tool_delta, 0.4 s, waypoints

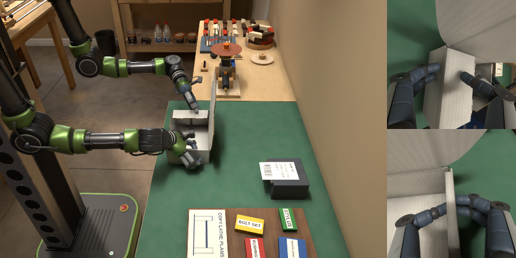R 2 794 786, 69 72 -1, -5 3 -100, 5, tips 0 -8 128, 12 13 131, -12 14 131. L -7 734 996, 44 71 -55, -2 -60 -80, 40, tips 0 24 135, 12 -29 142, -12 -37 144. Base. Camera 813, -2 64 77, 100 3 0

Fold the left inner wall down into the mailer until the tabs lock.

R495498506501506500495t500504497i500493497m500493497 L488480527556508530489t500485492i500492500m500499500 B500500500
